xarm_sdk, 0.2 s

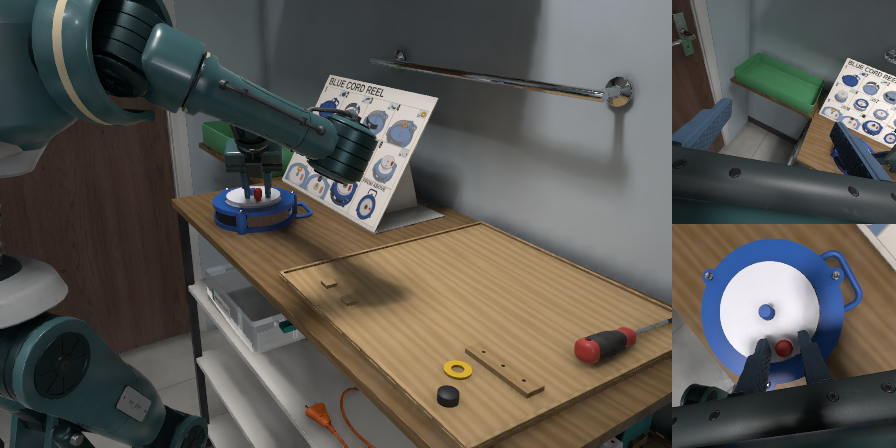R 475 -179 75, 38 16 -91, 39 -92 0, 31. L 451 265 417, 87 -32 -38, -34 -94 -1, 110. Base. Camera -541 -697 459, 88 30 -38, 32 -95 0
right.set_servo_cartesian([475.4, -178.9, 75.3, -179.9, -24.1, 22.9])
right.set_gripper_position(242)
left.set_servo_cartesian([450.5, 264.9, 417.4, -178.0, -67.9, -22.0])
left.set_gripper_position(850)
base.move(0.0, 0.0, 0.0)

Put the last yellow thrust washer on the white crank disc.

right.set_servo_cartesian([475.2, -178.9, 79.1, -179.9, -24.0, 22.9])
